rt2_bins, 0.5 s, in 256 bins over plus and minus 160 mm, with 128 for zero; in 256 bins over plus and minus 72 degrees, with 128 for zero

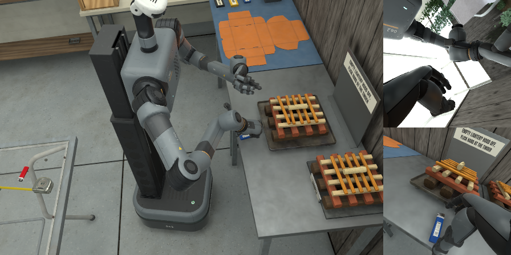R 446 -58 866, -10 23 -97, 96 27 -3, 62, tips 17 -7 123, 28 99 125, 6 44 75, -13 40 67. L 455 -22 1107, 75 -63 17, 65 69 -30, 25, tips 17 -26 123, 25 -68 125, 6 -68 124, -13 -40 67. Base. Camera 430 -1026 2100, -16 61 -77, 99 14 -9

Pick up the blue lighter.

0 129 128 109 128 128 128 92 128 129 128 128 128 128 128 128 128 128 128 128 128 128 128 128 128 128 187 128 128 128 128 128 128 128 128 128 128 128 128 128 128 128
